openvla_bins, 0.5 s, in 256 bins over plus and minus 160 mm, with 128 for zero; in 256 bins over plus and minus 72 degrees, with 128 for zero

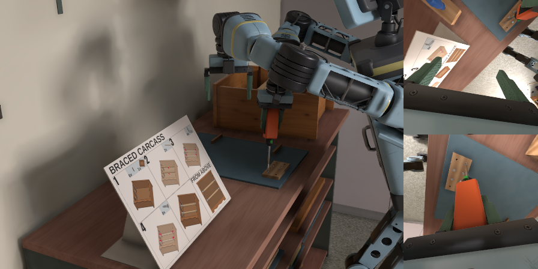R 234 -31 1645, -9 89 46, -99 -3 -13, 42. L 80 -117 1438, 3 93 37, 100 -2 -2, 110. Base. Camera 750, -2 -93 -36

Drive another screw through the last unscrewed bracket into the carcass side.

128 130 129 128 128 128 74 128 128 128 128 128 128 255 128 128 128
